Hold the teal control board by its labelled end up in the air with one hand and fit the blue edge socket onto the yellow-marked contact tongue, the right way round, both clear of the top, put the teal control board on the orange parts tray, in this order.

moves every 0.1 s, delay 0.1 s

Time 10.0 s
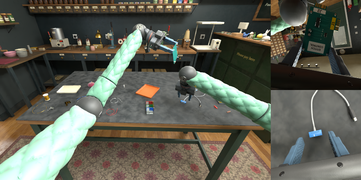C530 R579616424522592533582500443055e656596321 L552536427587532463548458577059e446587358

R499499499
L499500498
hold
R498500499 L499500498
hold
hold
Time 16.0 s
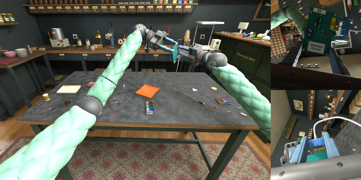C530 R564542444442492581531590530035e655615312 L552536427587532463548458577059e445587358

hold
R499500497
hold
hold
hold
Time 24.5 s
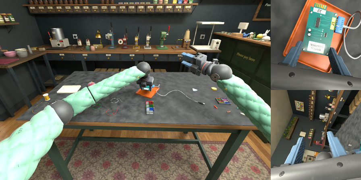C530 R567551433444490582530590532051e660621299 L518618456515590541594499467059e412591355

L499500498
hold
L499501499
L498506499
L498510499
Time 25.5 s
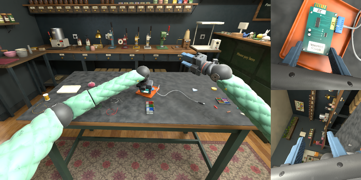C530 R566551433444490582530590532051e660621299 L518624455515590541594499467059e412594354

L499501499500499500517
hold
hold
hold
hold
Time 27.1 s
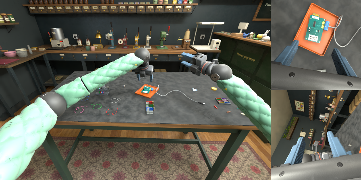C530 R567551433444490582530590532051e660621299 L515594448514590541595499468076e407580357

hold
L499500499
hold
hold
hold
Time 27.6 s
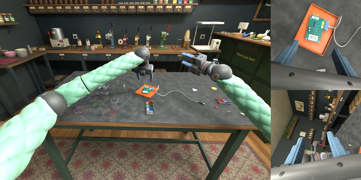C530 R566551433444490582530590532051e660621299 L515594448514590541595499468076e407580356

hold
hold
hold
hold
hold
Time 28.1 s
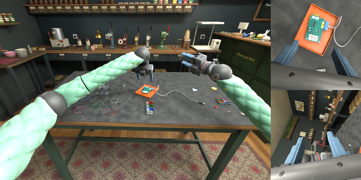C530 R566551433444490582530590532051e660621299 L515594448514590541595499468076e407580356

done
